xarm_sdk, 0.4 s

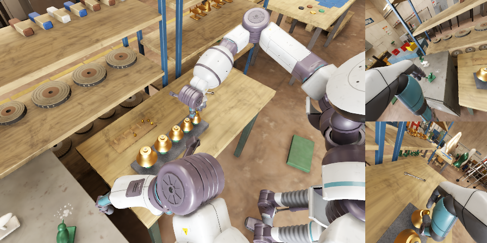R 620 -231 110, 0 0 -100, -24 -97 0, 11, tips 25 36 133, 26 80 135, 9 54 92. L 594 399 437, 0 -1 -100, -97 -24 0, 119, tips 21 14 152, 30 -130 154, 6 -130 154. Base. Camera 445 544 992, 20 -61 -77, -94 -34 3
right.set_servo_cartesian([619.7, -231.0, 110.1, -179.8, 0.2, -14.0])
right.set_gripper_position(77)
right.move_thumb(24.5, 36.0, 133.2)
right.move_index(26.0, 80.3, 135.1)
right.move_middle(8.9, 54.2, 92.4)
left.set_servo_cartesian([593.7, 399.0, 437.2, -180.0, -0.5, -75.9])
left.set_gripper_position(850)
left.move_thumb(21.5, 13.7, 151.9)
left.move_index(29.9, -129.6, 153.6)
left.move_middle(5.8, -130.1, 154.5)
base.move(0.0, 0.0, 0.0)

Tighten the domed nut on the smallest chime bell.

right.set_servo_cartesian([619.5, -232.1, 110.3, -179.8, -0.3, 12.6])
right.set_gripper_position(76)
right.move_thumb(24.6, 36.2, 133.2)
right.move_index(26.3, 80.9, 134.9)
right.move_middle(8.8, 54.4, 91.7)
left.set_servo_cartesian([593.5, 398.6, 437.2, -179.9, -0.5, -75.9])
